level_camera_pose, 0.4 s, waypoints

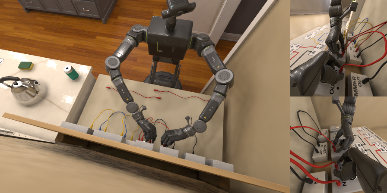R -7 874 104, 2 58 -81, 86 -42 -28, 9, tips 15 30 124, 15 64 125, 6 43 74, -10 40 66, -22 39 60. L 82 872 82, -46 67 -58, 88 42 -20, 9, tips 16 -30 124, 15 -64 126, 7 -44 74, -10 -40 66, -21 -39 60. Base. Camera 1013, -4 91 41, 100 4 0
R498719276502558419586458472009t500500500i500500500m500500500r500500500l500500500 L520718270454567442588542480009t500500500i500500500m500500500r500500500l500500500 B500500500

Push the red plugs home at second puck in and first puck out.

R499719277512564424588457478004t500505500i500496500 L520719271454564439588542478003t499495500i500506500r500500499
